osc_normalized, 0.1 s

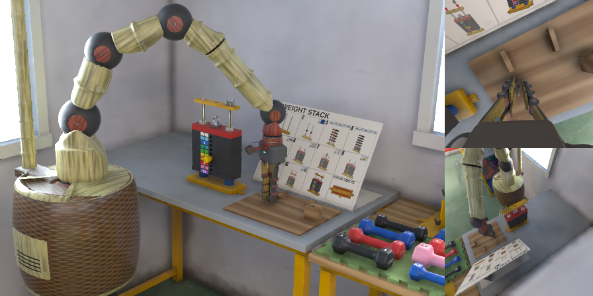R 442 -443 755, 0 -1 -100, -44 -90 1, 15. Base. Camera -1257 -1561 1562, 75 58 -30, 62 -79 1

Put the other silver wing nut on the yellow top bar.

[0.001, 0.004, 0.101, 0.000, 0.000, 0.000, 1.00, 0.000, 0.000, 0.000]
